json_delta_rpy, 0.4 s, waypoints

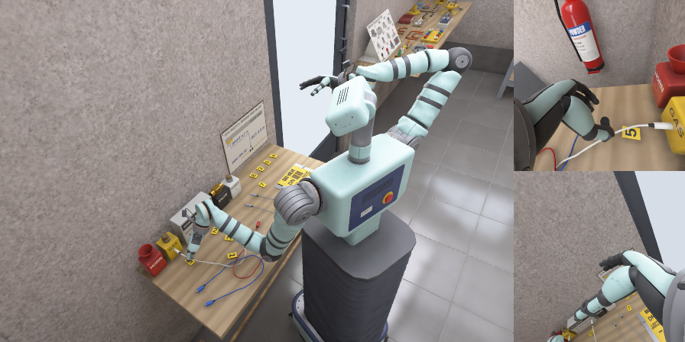R 308 -53 591, 23 95 -23, 95 -27 -16, 81, tips 13 -10 103, 18 89 104, 3 90 105. L 302 557 110, 32 28 -90, 78 -62 9, 17, tips 14 -18 90, 14 -60 91, 5 -36 62. Base. Camera -518 622 1186, 66 -33 -67, -54 -83 -11

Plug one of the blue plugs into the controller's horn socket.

{"right": {"position": {"x": 0.0, "y": -0.6, "z": -0.1}, "rotation": {"roll": 0.0, "pitch": -0.1, "yaw": 0.0}}, "left": {"position": {"x": -81.4, "y": -31.6, "z": -15.7}, "rotation": {"roll": 1.9, "pitch": 3.6, "yaw": 24.2}, "thumb": {"thumb_x": -0.1, "thumb_y": 0.1, "thumb_z": 0.4}, "index": {"index_x": -0.3, "index_y": 0.0, "index_z": 0.1}, "middle": {"middle_x": 0.0, "middle_y": -0.1, "middle_z": -0.1}}, "base": {"forward": 0.1, "left": 0.0, "turn_left": 0.0}}
